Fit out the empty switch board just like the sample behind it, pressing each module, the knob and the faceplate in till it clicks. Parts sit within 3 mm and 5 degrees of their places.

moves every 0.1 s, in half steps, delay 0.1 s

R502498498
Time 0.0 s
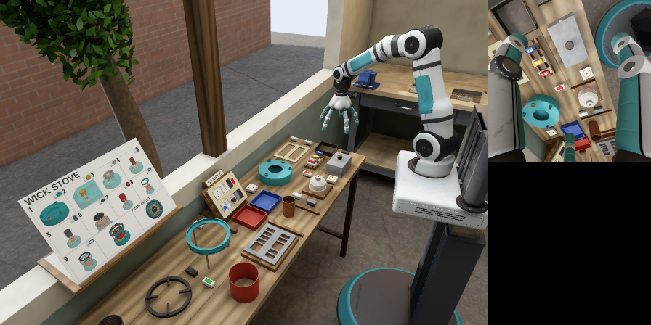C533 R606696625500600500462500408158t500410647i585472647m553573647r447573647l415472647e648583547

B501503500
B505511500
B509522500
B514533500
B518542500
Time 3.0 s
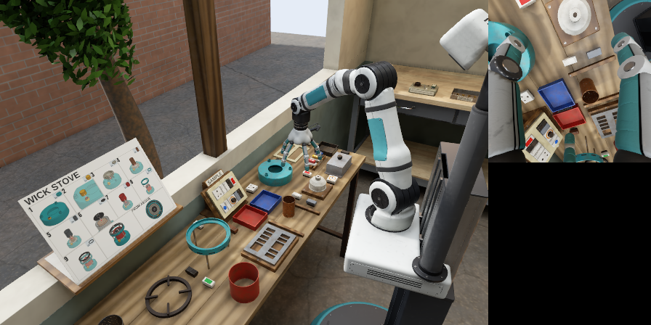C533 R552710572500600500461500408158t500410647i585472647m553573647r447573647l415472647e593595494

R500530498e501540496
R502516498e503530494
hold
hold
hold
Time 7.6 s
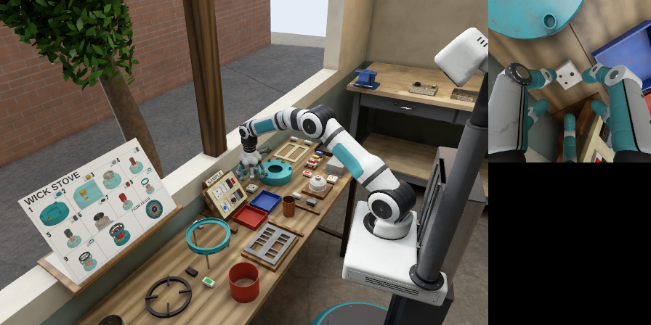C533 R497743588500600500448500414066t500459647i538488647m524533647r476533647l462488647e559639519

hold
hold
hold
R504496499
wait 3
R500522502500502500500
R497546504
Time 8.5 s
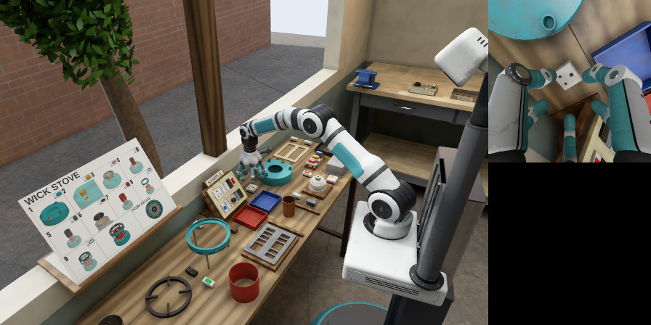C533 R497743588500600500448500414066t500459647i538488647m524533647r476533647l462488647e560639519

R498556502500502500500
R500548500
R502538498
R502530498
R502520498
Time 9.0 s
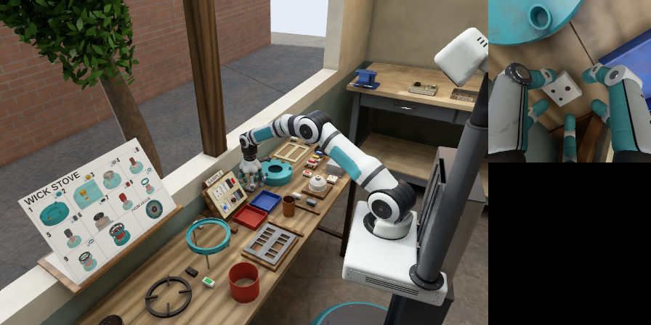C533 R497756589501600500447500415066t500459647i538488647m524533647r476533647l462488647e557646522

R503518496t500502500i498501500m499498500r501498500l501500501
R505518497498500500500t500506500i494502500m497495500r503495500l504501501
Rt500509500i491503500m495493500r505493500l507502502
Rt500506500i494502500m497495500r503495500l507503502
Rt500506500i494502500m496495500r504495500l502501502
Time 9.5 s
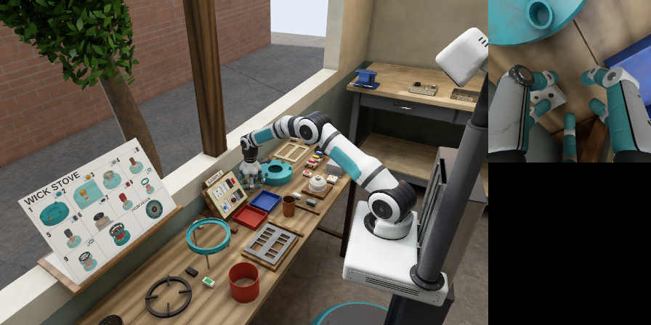C533 R496758590498600502447501415056t500464647i534489647m522529647r478529647l466489645e557646522

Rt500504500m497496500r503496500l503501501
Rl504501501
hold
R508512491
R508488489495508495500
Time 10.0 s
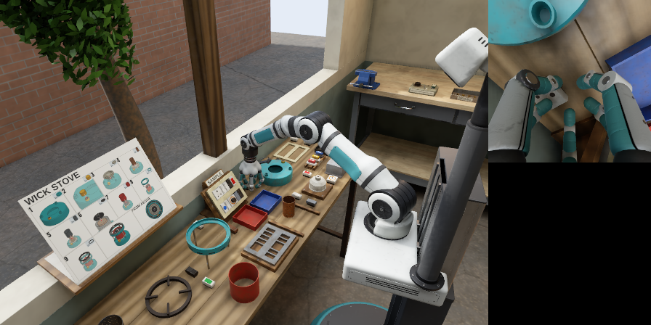C533 R496757590498600502447501415043t500471647i528491647m517524647r483524647l467490646e557646522

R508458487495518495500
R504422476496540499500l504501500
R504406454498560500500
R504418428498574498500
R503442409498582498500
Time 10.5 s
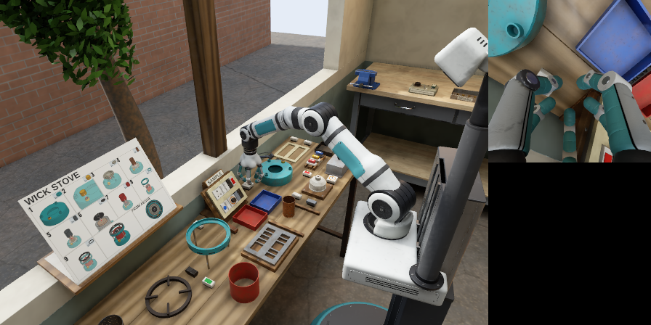C533 R497741582500600500420500440043t500471647i528491647m517524647r483524647l472491647e560636517

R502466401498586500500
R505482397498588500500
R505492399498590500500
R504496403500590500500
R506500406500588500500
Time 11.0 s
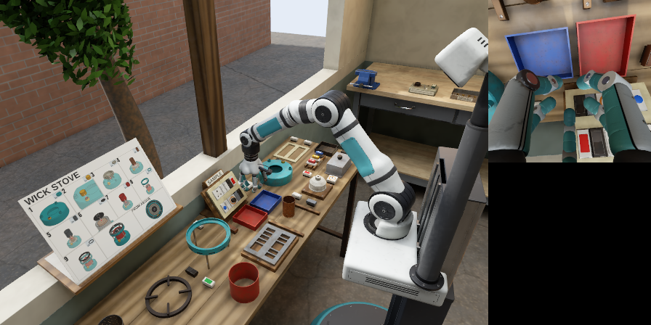C533 R498735555500600500402500518043t500471647i528491647m517524647r483524647l473491647e565619501

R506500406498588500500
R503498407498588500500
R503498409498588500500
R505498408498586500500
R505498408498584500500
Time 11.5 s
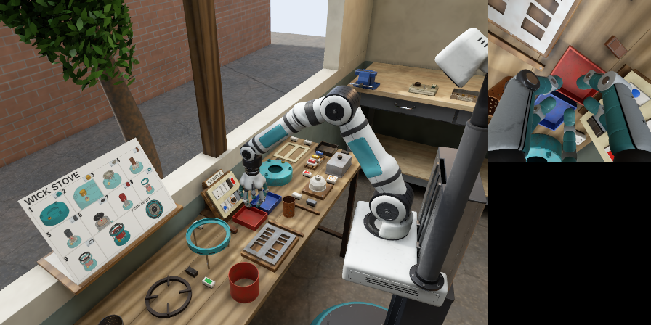C533 R499735529500600500448500585043t500471647i528491647m517524647r483524647l473491647e568611488

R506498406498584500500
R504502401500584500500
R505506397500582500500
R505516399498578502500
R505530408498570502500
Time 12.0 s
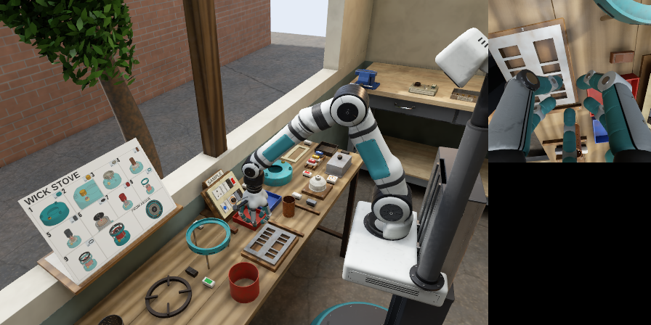C533 R500736501500600501523499597043t500471647i528491647m517524647r483524647l473491647e572606477

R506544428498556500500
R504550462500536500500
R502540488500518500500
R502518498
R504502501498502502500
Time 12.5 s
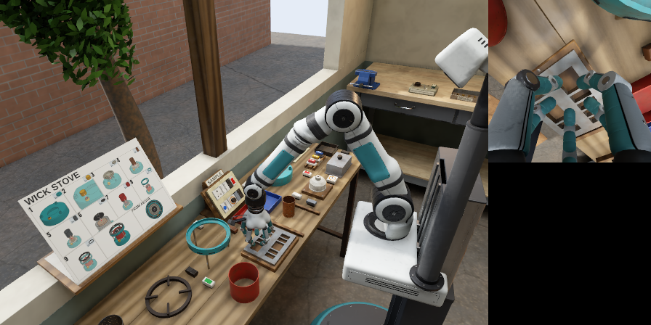C533 R501747488501600500557499582043t500471647i528491647m517524647r483524647l473491647e567608473

R504498501
hold
R501492504t500498500i502499500m501502500r499502500l497499500
R500480510500498500500t500494500i506498500m503505500r497505500l494498500
R499474530502494500500t500492500i508497500m505507500r495507500l491497500
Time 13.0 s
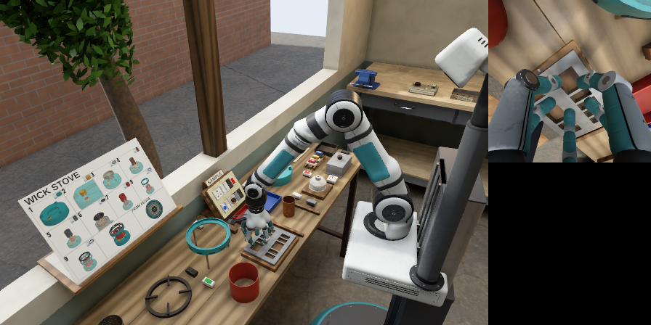C533 R501746489500600500557500582044t500470647i528491647m518524647r482524647l472491647e567608473

R498476562502490500500l493498500
R497478589502486500500
R497478601502482500500
R497478605504478501500
R496478607504476501500
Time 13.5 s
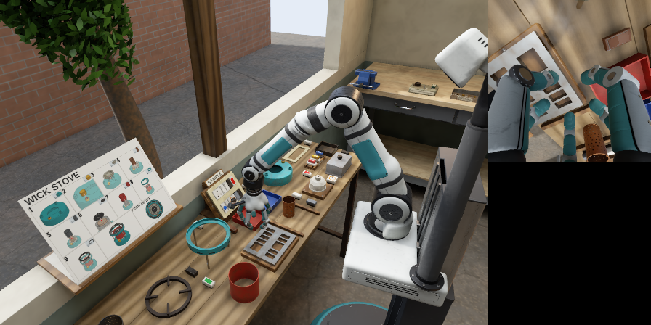C533 R499740509500600501546499589060t500463647i536488647m522531647r478531647l464488647e569608479

R496478607504474501500
R494478607506472501500
R496478607506472501500
R496478607506472503500
R494478607506472503500
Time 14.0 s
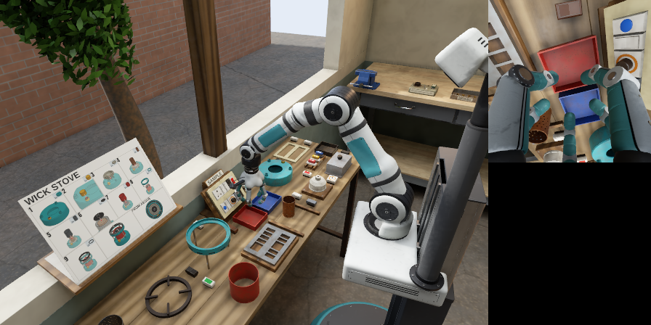C533 R497735539498600505522496598060t500462647i536488647m522531647r478531647l464488647e568612490

R495478605504472503500
R497478605504470503500
R496478607506470503500
R494482607506472503500
R494492607504474503500
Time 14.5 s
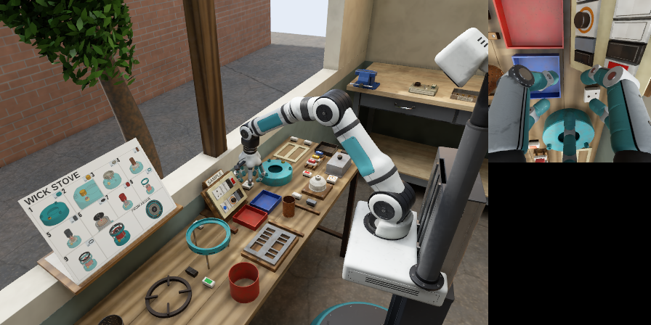C533 R495729569494600507494493600060t500462647i536488647m522531647r478531647l464488647e566619502

R495510601504474503500
R497538593504476503500
R498562575504478503500
R500582551503480505500
R500584526503484505500
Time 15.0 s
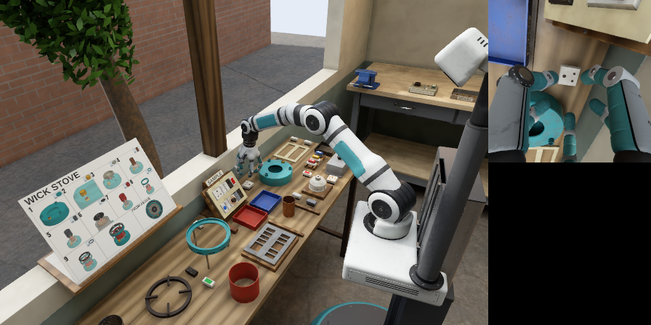C533 R493739594490599507472491595060t500462647i536488647m522531647r478531647l464488647e562635517

R502570511504490503500
R502544500
R501518496502498500500
hold
hold
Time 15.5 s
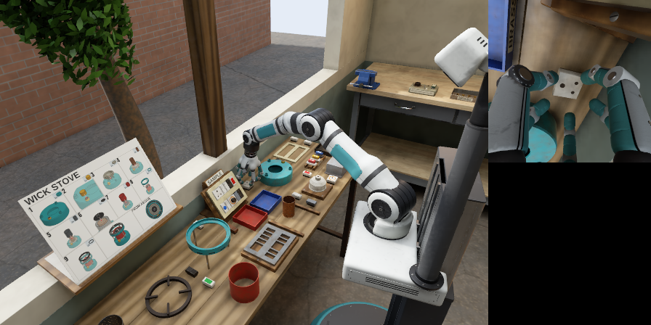C533 R493752596488599508465489593060t500462647i536488647m522531647r478531647l464488647e559644522

hold
R502518498
R503538496
R503536496
R502520498
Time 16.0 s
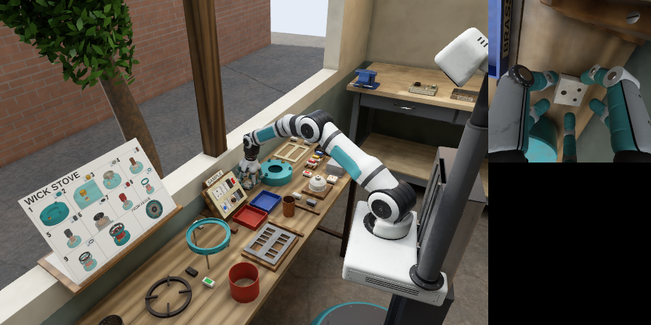C533 R493757596488599508465489593060t500462647i536488647m522531647r478531647l464488647e559646523

R502510498
hold
hold
Rt500502500i497501500m499498500r501498500l502501500
Rt500506500i494502500m497495500r503495500l505502500
Rl505502500
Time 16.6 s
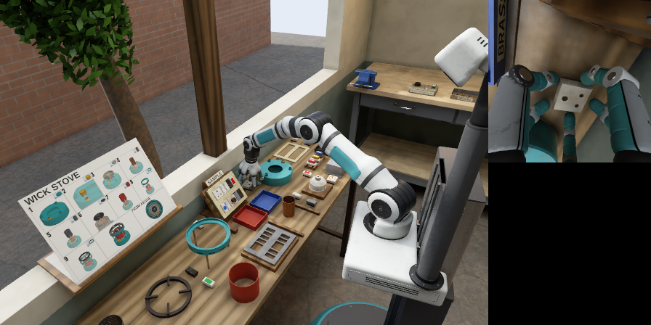C533 R493760596488599508465489593058t500464647i535489647m522530647r478530647l464489647e558647523

Rt500506500i494502500m496495500r504495500l506502500
Rt500501499i498501499m499499499r501499499l502500499
Rt500504498i494502497m496495497r504495497l506502497
Rt500507497i490503496m493491496r506491496l510503496
Rt500509497i488504495m492489495r508490495l511504496
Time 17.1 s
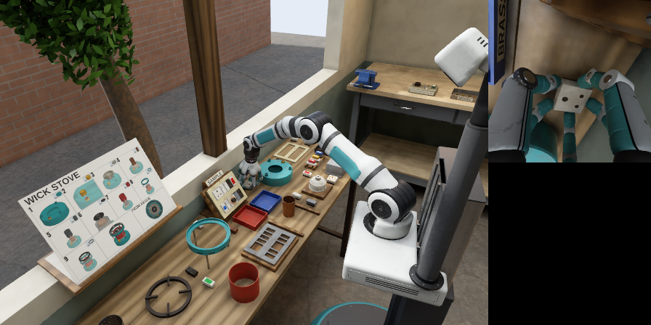C533 R493760596488599508465489593048t500469646i529490647m519526646r481526646l470490646e558647523

R500496498
R500492498
R502486498
R502480498
R502478498
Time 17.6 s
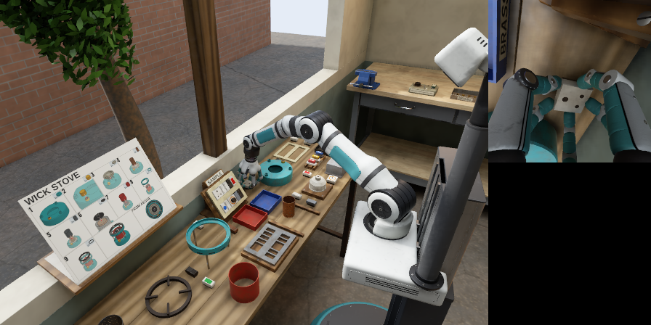C533 R493758596488599508465489593045t500470646i529491646m519525646r482525646l471490646e558646523

R500484498
hold
R502496498498498500500
R502498498
hold
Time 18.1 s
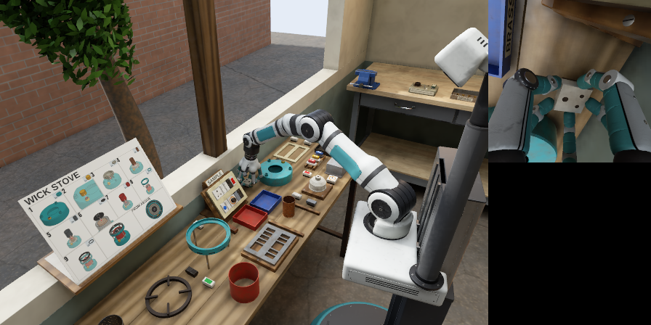C533 R493756595489599507464490593045t500470646i529491646m519525646r482525646l471490646e559645523

R500494500m493489495l509505496
R500470498502494500500
R501444494502486500500
R504422478500466500500
R505416456500448500500
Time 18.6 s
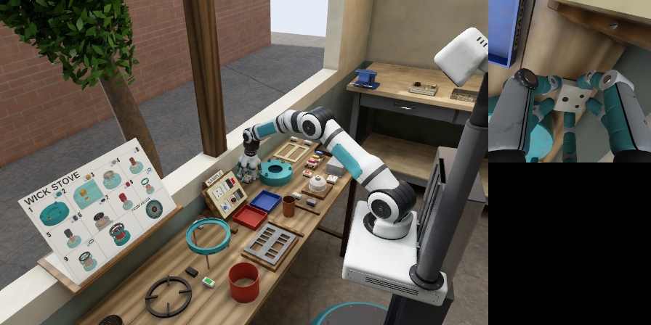C533 R493748595488599507457489589045t500470646i529490646m519525646r482525646l471491646e560642521

R503430432500436500500
R505454412500428500500
R504476401500422500500
R505492395498416500500
R505502395498412500500
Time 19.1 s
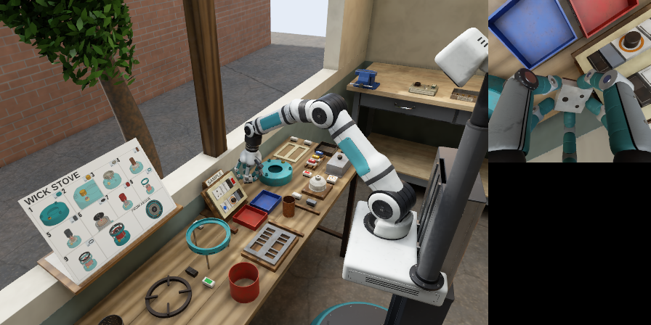C533 R494735573486599498411488543045t500470646i529490646m519525646r482525646l471491646e565625510

R505506395500410500500
R505508395500408500500
R505508397500406500500
R505508397500406500500i489505495m493489495l508505497
R505508395500406498500
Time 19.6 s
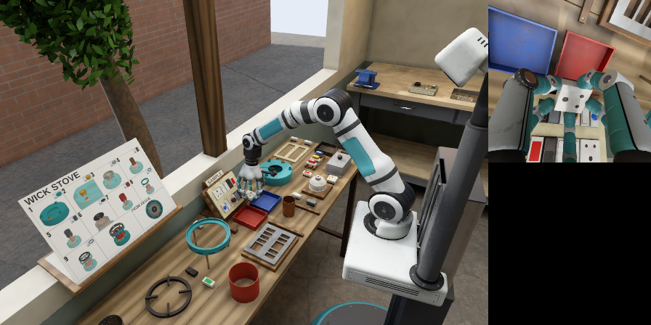C533 R496737544493599489410489459045t500470646i529490646m519525646r482525646l471491646e566617499

R503506395500408498500
R503508395498410500500
R505508397498414500500
R505508397500418500500
R505510395500422500500
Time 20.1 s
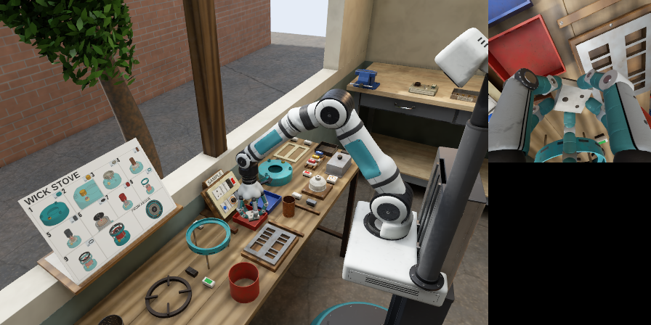C533 R497740518504599487464490407045t500470646i529491646m519525646r482525646l471491646e564613488

R507514398498428500500
R505518408498440500500
R505524422498452500500
R504532450498470500500
R504534478500486502500
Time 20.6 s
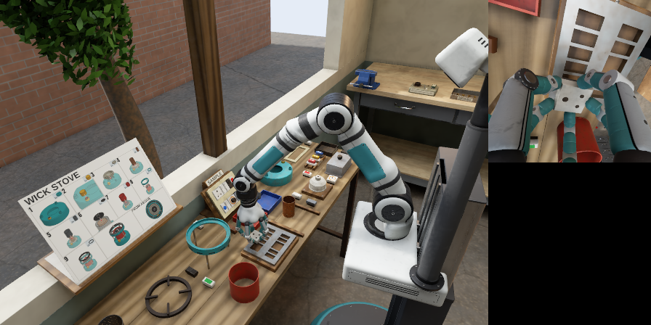C533 R499746490512599492529489405045t500470646i529491646m519525646r482525646l471491646e562611476

R503522496500494502500
R502506500
hold
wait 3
R504498503
R503498505
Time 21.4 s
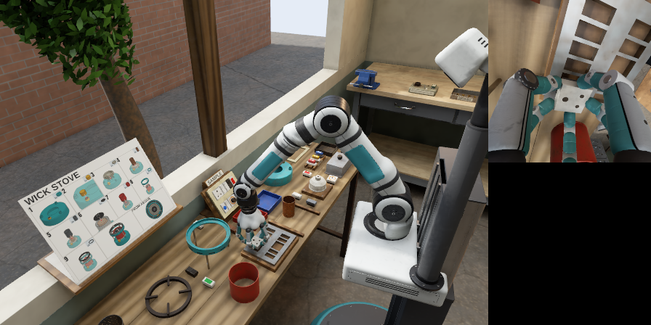C533 R499750488511599493533489406045t500470646i529491646m519525646r482525646l471491646e559613476

hold
hold
hold
R504502501500500498500
R504504501498500498500
R502506500498500498500
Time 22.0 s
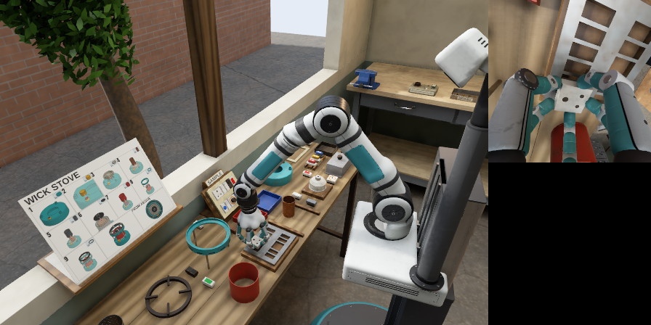C533 R499750489512599493533489406045t500470646i529491646m519525646r482525646l471491646e559613476

R502504502
R502504502
R502504500
R502506500
R504504501
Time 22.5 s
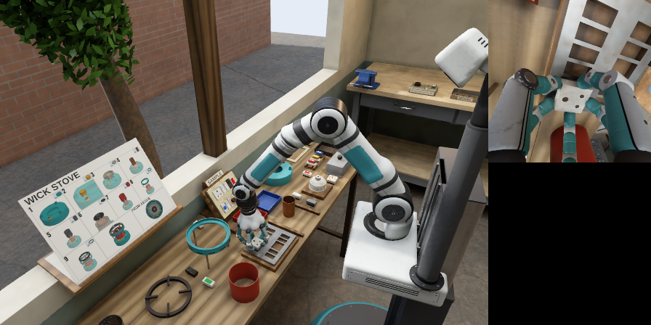C533 R499752489513599492533488406045t500470646i529491646m519525646r482525646l471491646e557615476

hold
hold
R502498500t500505498i491504496m494491496r506493497l506503498
Rt500502499i497501499m498497499r502498499l502501499
Rt500499500i501500500m500501500r500501500l499500500
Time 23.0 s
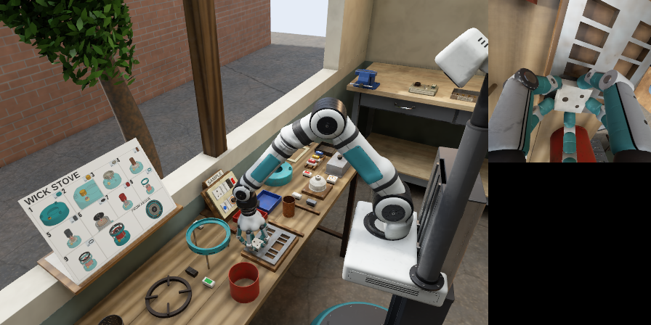C533 R499753489513599492533488406046t500470646i529491646m519525646r482525646l471491646e557615476

hold
Rt500499500i501500500m501500500r500501500l499500500
Rt500499500m501500500r499500500l499500500
Rt500497500i503499500m502502500r498502500l497499500
Rt500494500i505498500m503504500r497504500l495498500
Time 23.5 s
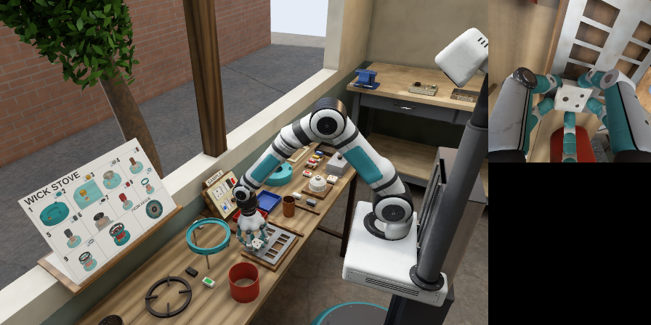C533 R499753489513599492533488406050t500468646i531490647m520527647r481527646l469490646e557615476

Rm502503500
Rm501502500
hold
R502488502i501500500l499500500
R502480500t500501500i498501500m498499500r501499500l501500500
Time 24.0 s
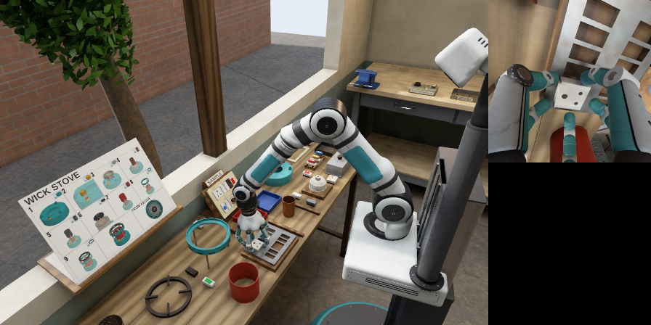C533 R499752489513599492533488406059t500462646i535488647m522530647r478530646l465488646e557615476

R504478499503500505500t500504500i495502500m496496500r503496500l504502500
R506482499507500509500t500508500i492503500m495493500r505493500l508503500
R508488499506500511500t500510500i490503500m494491500r506491500l510503500
R507496497506500513500t500511500i489504500m493490500r507491500l511503500
R505498497506500511500t500511500i488504500m493490500r507490500l511503500
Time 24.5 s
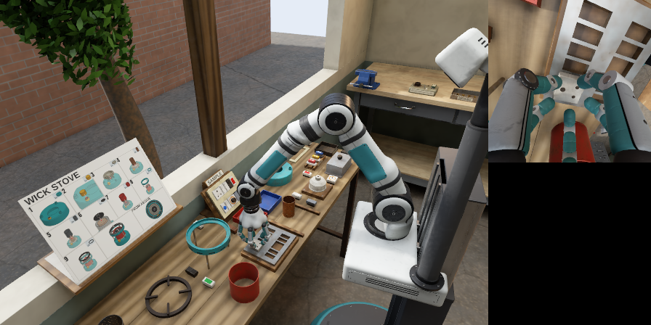C533 R500748489506600496533494406041t500472646i527491647m517523647r483523647l473491646e562611474

R506498499507500509500t500504500i497501499m499498499r502497499l503501500
R506500501505500507500t500504499i493502497m496494497r504494497l506502498
Rt500501500i498501500m499498500r501499500l501501500
Rt500504501i497501501m498497501r502498501l504501501
Rt500503501r501498501l503501501
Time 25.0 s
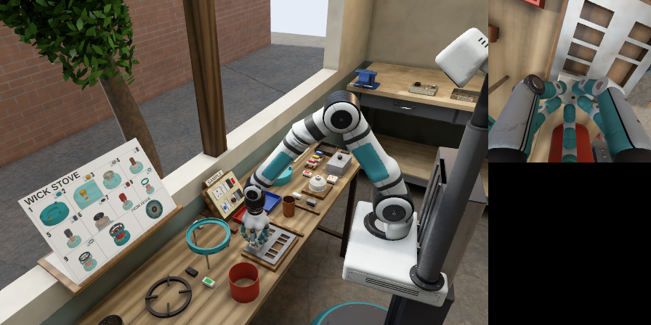C533 R500749488500600500533500406023t500480646i518494646m511515646r488516646l481494646e565609473

R502498500t500502499i496501499m498497499r502497499l504501499
Rt500506497i491503496m494492496r506492496l509503496
R502500500t500501500i499500500m499500500r501499500l501500500
Ri502499501
R502504500r498503502
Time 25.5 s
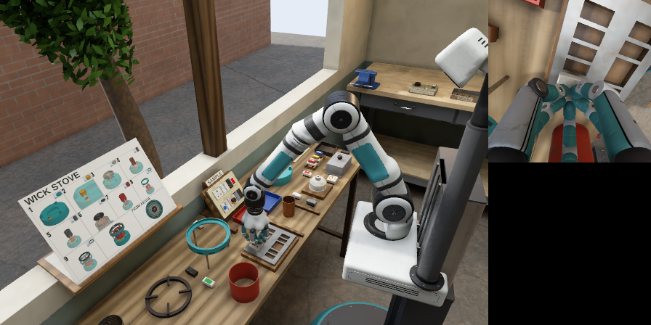C533 R500749488500600500533500406011t500485645i512496645m508511645r492511645l487496645e565609473

R502510500
R502512500
R504512503l499500500
R504512503
R504518501t500499500m501500500
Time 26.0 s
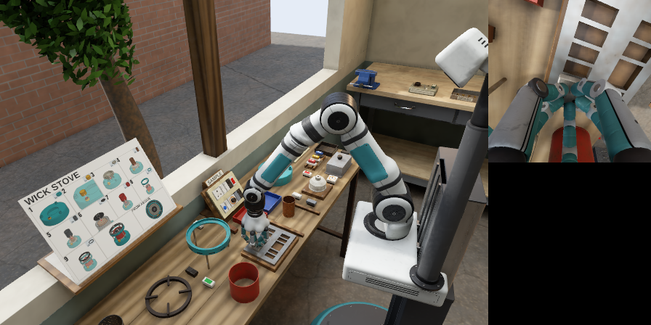C533 R500751488500600500533500406017t500484646i516495646m509514646r490513646l484495646e563610473

R504524501
R504528501
R504528501t500499501m501500501l499500501
R504528501498500498500
Rt500501500i498501499m499498499r501498499l502501499
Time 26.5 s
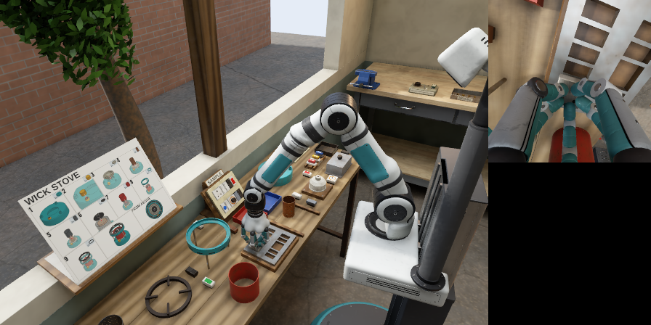C533 R500752488499600500533501406017t500484646i516495646m509514646r490513646l484495646e562610473

Rt500504498i493502497m496494497r504494497l507502497
R504524501t500506497i491503495m495492495r505492495l509503495
R504502499t500502499i496501498m498496498r503496498l504501498
R505474497498502500500t500496502i504499502m503503502r498503502l496499502
R506448501498508500500t500490503i511496503m507509503r493509503l489496503
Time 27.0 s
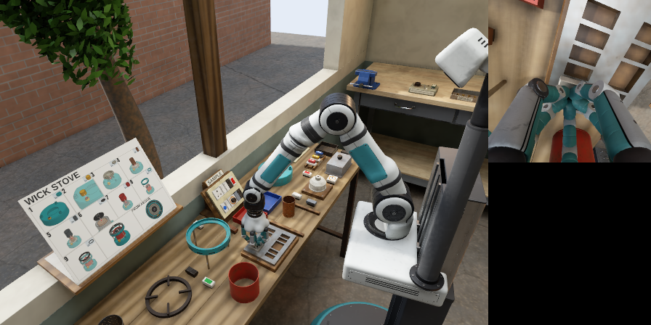C533 R500751488500600500533500406008t500487644i511497643m507510643r493509644l489496643e563611474

R514434511498514500500t500487503i514495503m509512503r491512503l486496503
R533434534498526500500t500487502i515495502m509512502r491512502l485495502
R552438555498536500500t500488500i513496501m508511501r492511501l487496501
R565454572498542498500t500488499i512496500m507510500r493510500l488496500
R572474579498546498500i509497500r494508500l491497500
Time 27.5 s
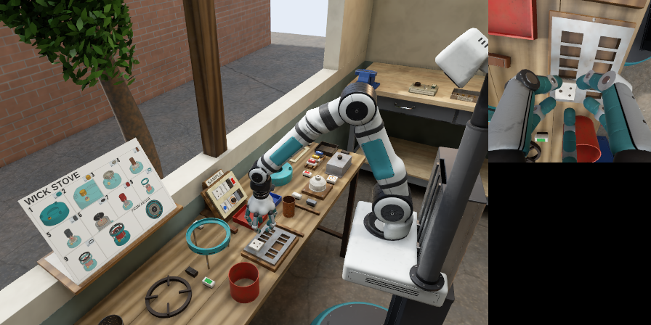C533 R508735497500600499510499401045t500469647i529490647m518525647r482524647l471491647e576603473

R574490581498548498500t500495500
R575496582498550500500
R575498582498554500500m501501500
R575498582498556498500
R575500582498558498500
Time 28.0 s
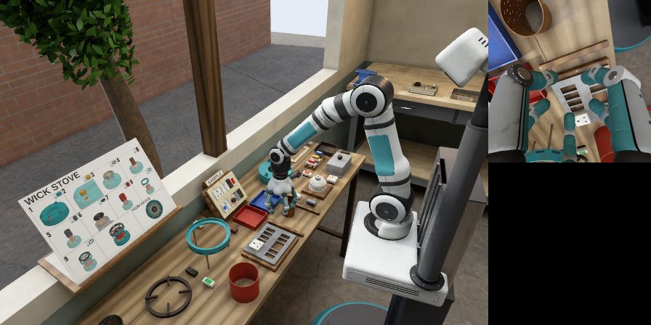C533 R528733520499600496462496407060t500462647i536488647m522530647r477531647l464488647e587600478

R575500584498560500500
R575500584498560500500
R575500582498560500500
R574500579500562500500
R576498580500562502500
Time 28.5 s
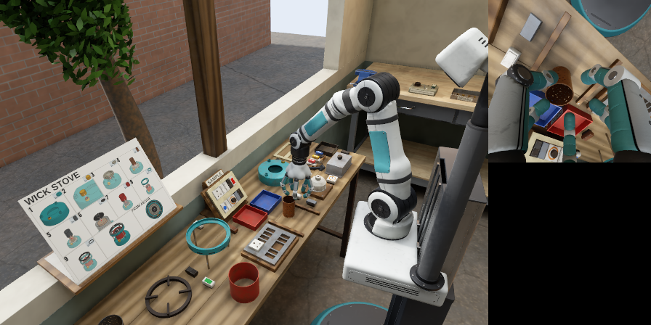C533 R548733542496600494418493443060t500462647i536488647m522531647r477531647l464488647e593601485

R575498582500562502500
R575500582500562500500
R574500581500560500500
R574500579500560502500
R574498579500558502500
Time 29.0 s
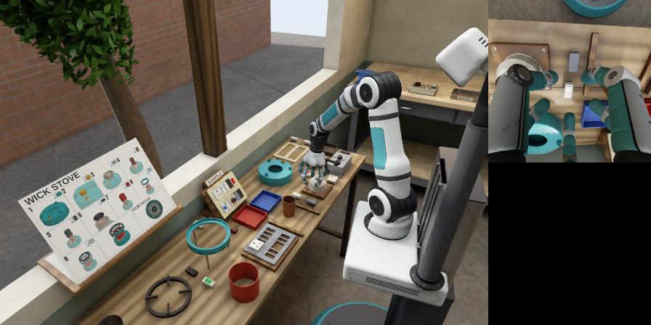C533 R568733565491600496400491499060t500462647i536488647m522531647r477531647l464488647e598603495

R574500579500556502500
R574502579502554502500
R574504579502552502500
R572512577502548500500
R569526572502544500500
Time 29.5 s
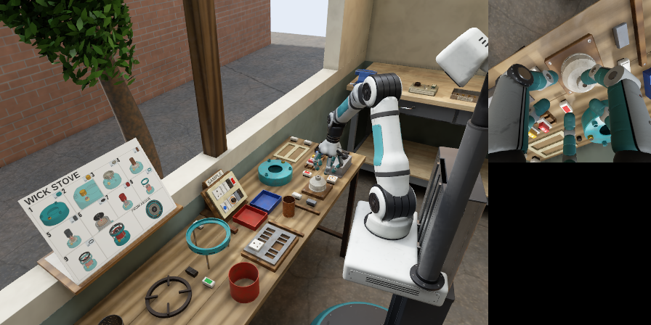C533 R588734588488599502414488549060t500462647i536488647m522531647r477531647l464488647e604608507

R558546563502540500500
R547562548502536500500
R528562529502528500500
R511552510502518500500
R502528498
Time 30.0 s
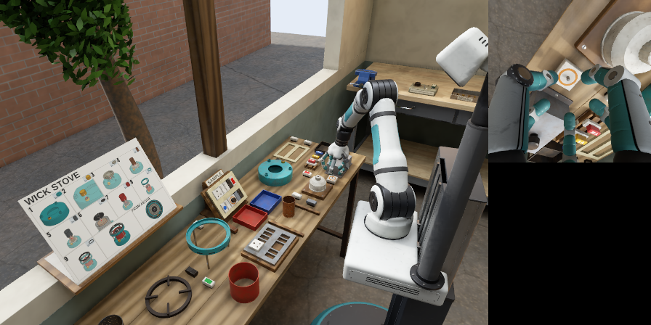C533 R600748602488599506435488575060t500462647i536488647m522531647r477531647l464488647e609618521

R501508496
hold
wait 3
R498498498
R497498495
hold
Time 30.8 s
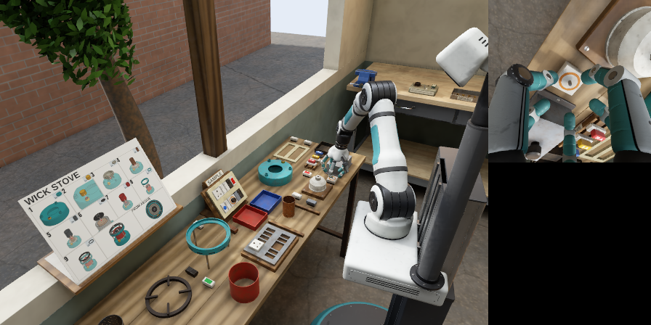C533 R600751602488599507436487576060t500462647i536488647m522531647r477531647l464488647e609620523

hold
hold
R501512496
R501528494502500500500
R501534494
